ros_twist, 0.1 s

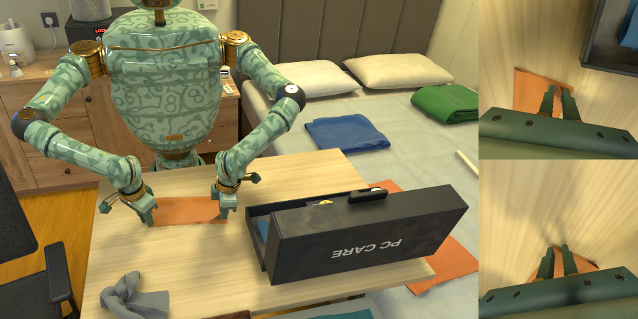R 494 -113 22, -10 14 -98, -78 -63 -1, 16. L 511 115 23, -17 -9 -98, 98 -9 -16, 16. Base. Camera 1301 -11 811, -79 17 -59, 21 98 0

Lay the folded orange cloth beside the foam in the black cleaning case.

right_twist: {linear: {x: 0.003, y: -0.001, z: 0.022}, angular: {x: 0.00, y: 0.00, z: 0.00}}
right_gripper: {position: 0.016}
left_twist: {linear: {x: 0.025, y: -0.008, z: -0.003}, angular: {x: 0.00, y: 0.00, z: 0.00}}
left_gripper: {position: 0.016}
cmd_vel: {linear: {x: 0.000, y: 0.000}, angular: {z: 0.00}}
